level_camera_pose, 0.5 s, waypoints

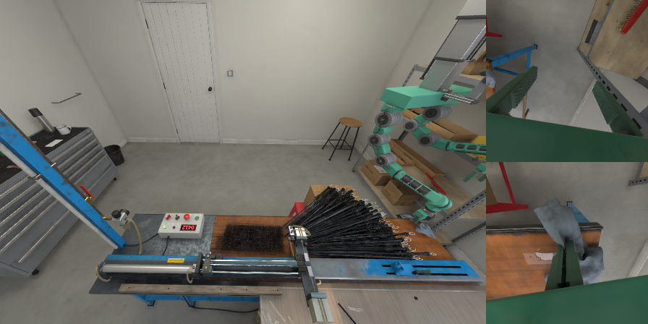R 1237 1064 614, 1 100 -1, 98 -1 21, 2. L 1625 807 789, 0 100 0, 100 0 5, 104. Base. Camera 1782, 1 64 77, 100 -1 0
R809766404501600499598499521002 L906702447500600500600500505104 B500500500

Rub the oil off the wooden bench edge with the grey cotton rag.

R788768405500600500598500521000 L906702448500600500600500505104
